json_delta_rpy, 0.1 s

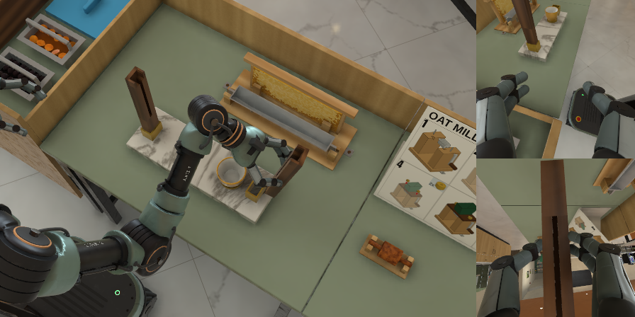R 542 -473 241, 15 -72 -68, 99 15 6, 34, tips 0 -25 145, 12 26 146, -12 26 146. L 363 138 196, 24 -74 -62, -96 -27 -4, 86, tips 0 52 145, 12 -51 147, -12 -50 147. Base. Camera 102 -633 1365, 34 21 -92, 54 -84 0

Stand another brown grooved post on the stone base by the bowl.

{"right": {"position": {"x": -1.6, "y": 17.1, "z": -2.0}, "rotation": {"roll": -1.6, "pitch": 1.0, "yaw": -2.7}, "grip": 0.15}}
